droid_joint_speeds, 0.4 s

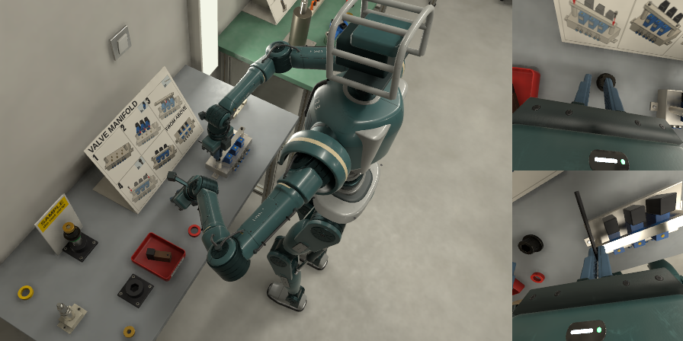R joints 74 -7 -96 74 -105 82 -89, 402 118 98, 1 0 -100, -14 -99 0, 5. L joints 41 76 -75 120 -151 47 63, 433 321 84, 58 -4 -82, -7 -100 -1, 24. Torso joints 485. Base. Camera -90 896 1419, 22 -50 -84, -87 -49 7

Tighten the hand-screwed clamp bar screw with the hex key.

[-0.03, 0.01, 0.03, 0.01, -0.03, 0.04, 0.67, 1.00, 0.00, 0.00, 0.00, 0.00, 0.00, 0.00, 0.00, 0.78, 0.000, 0.000, 0.000, 0.000]
